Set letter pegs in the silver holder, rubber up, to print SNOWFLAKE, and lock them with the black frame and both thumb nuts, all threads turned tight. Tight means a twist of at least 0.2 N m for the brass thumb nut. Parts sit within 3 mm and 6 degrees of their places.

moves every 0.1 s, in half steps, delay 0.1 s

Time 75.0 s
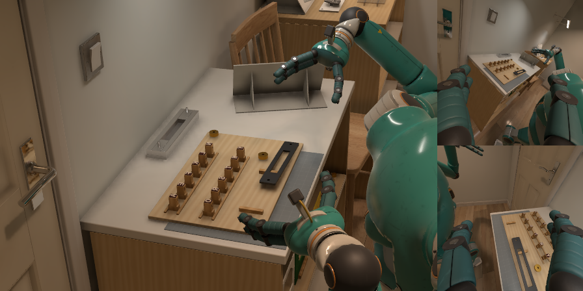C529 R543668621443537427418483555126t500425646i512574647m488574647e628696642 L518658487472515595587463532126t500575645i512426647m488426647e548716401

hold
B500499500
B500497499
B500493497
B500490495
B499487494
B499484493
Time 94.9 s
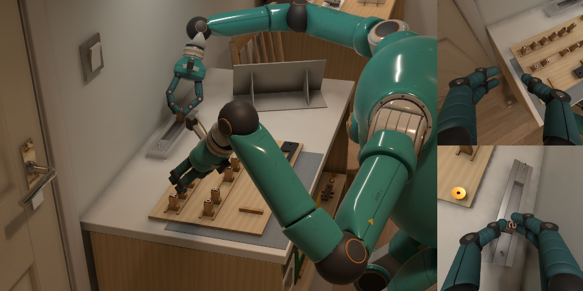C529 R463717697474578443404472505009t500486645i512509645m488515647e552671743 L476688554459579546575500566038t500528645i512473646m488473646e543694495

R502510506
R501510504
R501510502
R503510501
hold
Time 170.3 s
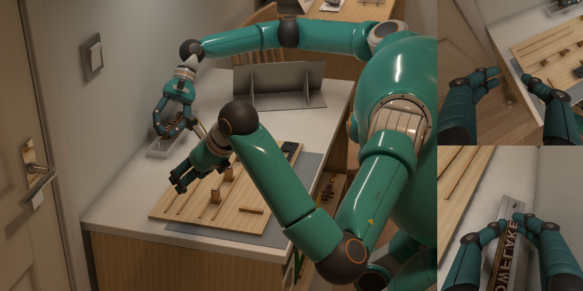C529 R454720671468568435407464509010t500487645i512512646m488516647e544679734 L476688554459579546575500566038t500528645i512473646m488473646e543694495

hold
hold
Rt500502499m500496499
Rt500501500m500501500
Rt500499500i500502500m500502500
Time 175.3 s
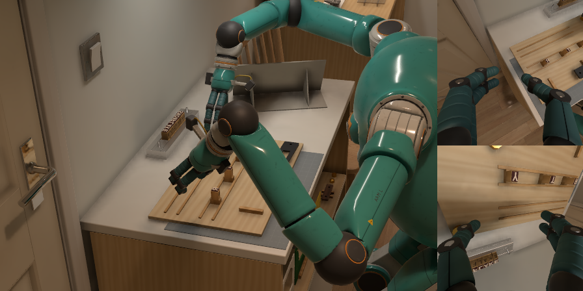C529 R490709654481590461489459409098t500441646i512556646m488556646e545663736 L476688554459579546575500566038t500528645i512473646m488473646e543694495

R549500476520458510500t500506500i500488497m500488497
R551500475518458509500t500508500i500488493m500488493
R549502476517458507500t500508500i500487486m500487486
R548500474517458507500t500509498i500489487m500489487
R548500474516458505500t500509494i500496493m500496493
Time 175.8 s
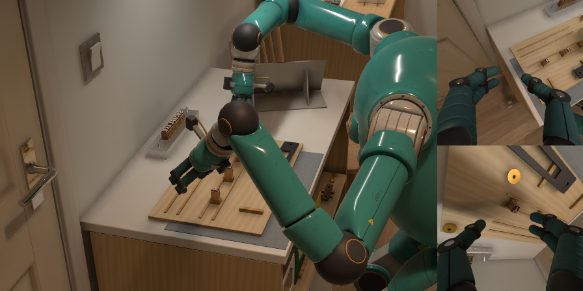C529 R504710647486595471530476407067t500451646i512535636m488535636e541659731 L476688554459579546575500566038t500528645i512473646m488473646e543694495

R551500475516456505500t500509491i500497497m500498497
R551500475516456503500t500510488m500499499
R549500476516456503500t500509494i500499499m500499499e481480466
R548500474515456501500t500503502i500497499m500497499e478484465
R548502474515456501500t500498502i500500499m500499500e478490463
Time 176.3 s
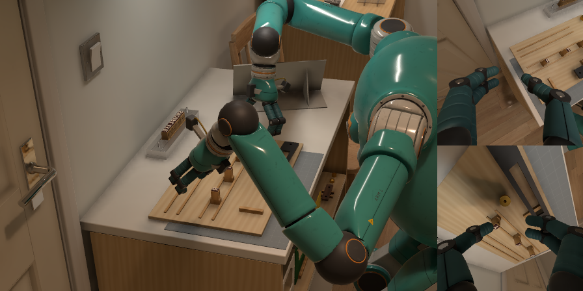C529 R516710641491598481563491423048t500466634i512531631m488531631e537656725 L476688554459579546575500566038t500528645i512473646m488473646e543693495

R547508476515456499500t500501495e477498461
R534514481513458500500t500501496i500499500e481498466
R524532488512460498500t500502498i500498500m500498499e483510472
R511532494508468498500t500500499i500500501m500500499
R504528499506476498500t500501497m500501500
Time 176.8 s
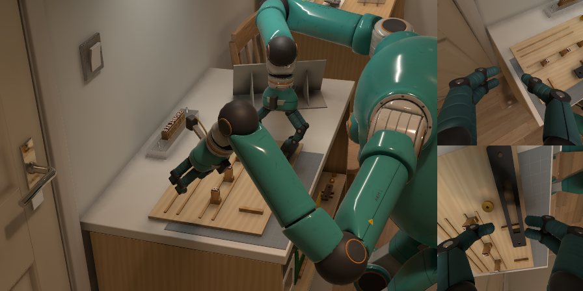C529 R527714635496600492590500456045t500467632i512529630m488529630e531656715 L476688554459579546575500566038t500528645i512473646m488473646e543694495

R500520500504486499500
R500514500502494499500i500501500
hold
hold
hold
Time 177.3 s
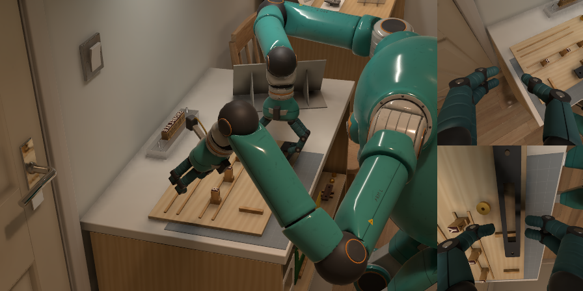C529 R528719635498600494594500465045t500468629i512530631m488530631e530658714 L476688554459579546575500566038t500528645i512473646m488473646e543694495

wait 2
R499512496
R500526494
R500530494
R501528496
R499526498499500503500
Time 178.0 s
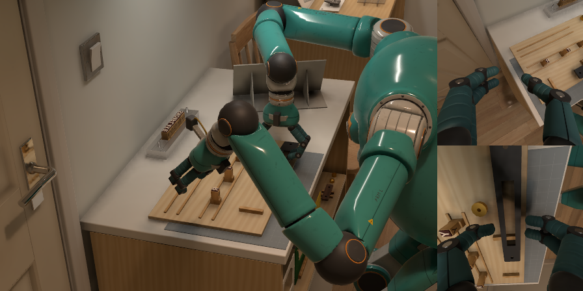C529 R527724634498600494594500465045t500468629i512530631m488530631e529662712 L476688554459579546575500566038t500528645i512473646m488473646e543694495

R499520498
R500512500
hold
R500500500
Rt500506500i500496500m500496500
